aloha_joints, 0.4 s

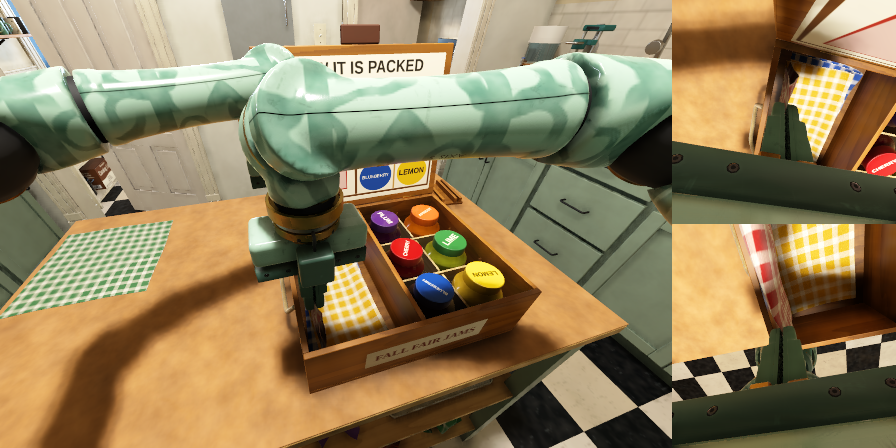R joints 123 9 -91 104 143 -106 112, 397 29 164, 0 0 -100, 27 -96 0, 2. L joints 121 17 -99 75 143 -111 109, 578 82 163, 1 1 -100, 28 -96 0, 2. Torso joints 230. Base. Head 0 38. Camera 201 0 436, 79 0 -62, 0 -100 0
[2.110, 0.294, -1.731, 1.301, 2.495, -1.938, 1.895, 0.02, 2.153, 0.156, -1.585, 1.824, 2.501, -1.842, 1.962, 0.02, 0.230, 0.000, 0.000, 0.000, 0.001, 0.665]

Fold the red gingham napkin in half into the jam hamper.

[2.110, 0.294, -1.731, 1.301, 2.496, -1.938, 1.895, 0.00, 2.153, 0.156, -1.585, 1.824, 2.501, -1.842, 1.962, 0.00, 0.230, 0.000, 0.000, 0.000, 0.004, 0.664]
